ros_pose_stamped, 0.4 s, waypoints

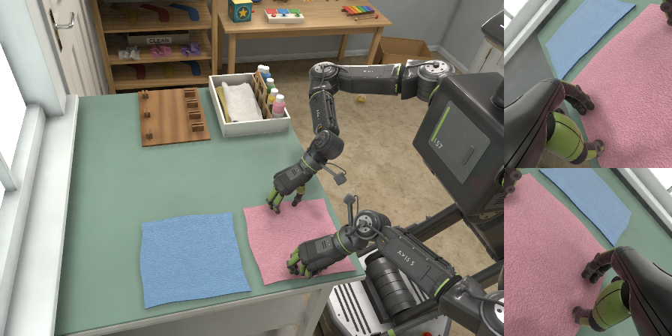R 485 -81 817, 2 0 -100, 98 18 2, 43, tips 15 18 124, 24 76 125, 6 76 125, -10 40 65, -21 39 58. L 487 128 817, 2 1 -100, -99 16 -2, 45, tips 15 -16 124, 24 -77 125, 6 -77 125, -10 -41 65, -21 -39 59. Base. Camera 805 594 1682, -21 -68 -70, -97 22 7
right_pose: {position: {x: 0.4847, y: -0.0807, z: 0.8174}, orientation: {x: 0.639, y: 0.769, z: 0.006, w: 0.006}}
right_gripper: {position: 0.0431}
right_thumb: {thumb_x: 0.0147, thumb_y: 0.0179, thumb_z: 0.1242}
right_index: {index_x: 0.0236, index_y: 0.0757, index_z: 0.1252}
right_middle: {middle_x: 0.0062, middle_y: 0.0764, middle_z: 0.1246}
right_ring: {ring_x: -0.0099, ring_y: 0.0401, ring_z: 0.0651}
right_little: {little_x: -0.0213, little_y: 0.0394, little_z: 0.0582}
left_pose: {position: {x: 0.4872, y: 0.1276, z: 0.8173}, orientation: {x: -0.648, y: 0.761, z: -0.003, w: 0.010}}
left_gripper: {position: 0.0454}
left_thumb: {thumb_x: 0.0145, thumb_y: -0.0162, thumb_z: 0.1242}
left_index: {index_x: 0.0237, index_y: -0.0766, index_z: 0.1254}
left_middle: {middle_x: 0.0063, middle_y: -0.0767, middle_z: 0.1250}
left_ring: {ring_x: -0.0098, ring_y: -0.0405, ring_z: 0.0649}
left_little: {little_x: -0.0211, little_y: -0.0394, little_z: 0.0585}
base: {forward: 0.0000, left: 0.0000, turn_left: 0.000}

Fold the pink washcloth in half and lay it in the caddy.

right_pose: {position: {x: 0.4854, y: -0.0810, z: 0.8150}, orientation: {x: 0.639, y: 0.769, z: 0.007, w: 0.007}}
right_gripper: {position: 0.0229}
right_thumb: {thumb_x: 0.0157, thumb_y: 0.0298, thumb_z: 0.1228}
right_index: {index_x: 0.0226, index_y: 0.0677, index_z: 0.1242}
right_middle: {middle_x: 0.0062, middle_y: 0.0684, middle_z: 0.1236}
right_ring: {ring_x: -0.0099, ring_y: 0.0400, ring_z: 0.0608}
right_little: {little_x: -0.0203, little_y: 0.0404, little_z: 0.0549}
left_pose: {position: {x: 0.4875, y: 0.1278, z: 0.8153}, orientation: {x: -0.648, y: 0.761, z: -0.003, w: 0.010}}
left_gripper: {position: 0.0196}
left_thumb: {thumb_x: 0.0155, thumb_y: -0.0315, thumb_z: 0.1227}
left_index: {index_x: 0.0227, index_y: -0.0676, index_z: 0.1244}
left_middle: {middle_x: 0.0063, middle_y: -0.0669, middle_z: 0.1240}
left_ring: {ring_x: -0.0098, ring_y: -0.0405, ring_z: 0.0603}
left_little: {little_x: -0.0200, little_y: -0.0394, little_z: 0.0552}
